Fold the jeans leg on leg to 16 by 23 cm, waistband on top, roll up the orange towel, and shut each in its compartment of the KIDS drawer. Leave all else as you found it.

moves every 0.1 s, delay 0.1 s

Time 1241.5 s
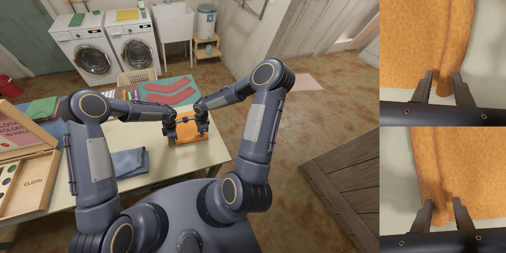C556 R515683361503600494472507596032e557566336 L474683350502600493528493404032e430573313 E484556

R498499504500500501500 L498498505501500500500
R498499504 L498498505
R499499504 L498499505
R498499504 L498499504
R498499504 L498499504
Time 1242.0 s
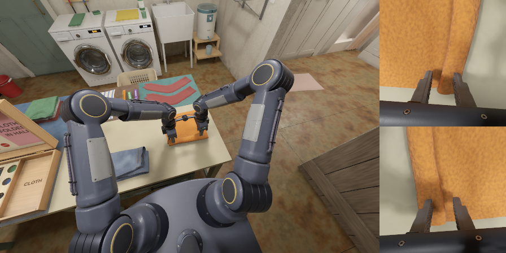C556 R514683364502600493472507596032e557567337 L473683352502600493528493404032e430574314 E484556

R498499504 L498499505
R499499504 L498500504
R499499503 L499500502
hold
L500499500
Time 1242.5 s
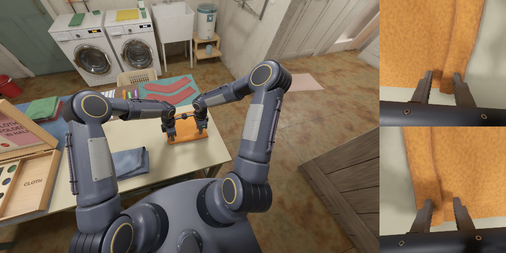C556 R513683367502600493472507596032e557568338 L473683355502600493528493404032e429575314 E484556

hold
hold
R499499500 L499499500
R499499502 L498500501
R498500503 L498500503500499500500
R497500504 L498500505
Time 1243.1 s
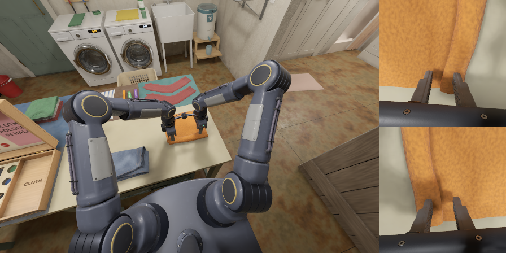C556 R513683367502600494472507596032e557569338 L472683356502600493528493404032e429575315 E484556

R497499505499500499500 L498499505
R498499506 L498499505
R498499506 L497499505
R498499505 L497499505
R498499504 L498499504
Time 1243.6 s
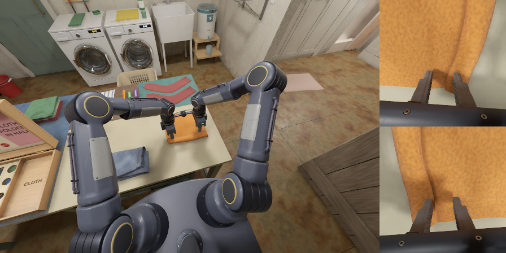C556 R512683371502600492472508596032e556570339 L471683359502600493528493404032e429577315 E484556

R499499503e502504502 L499499503
Re503503502
Le497503501
hold
R499499499
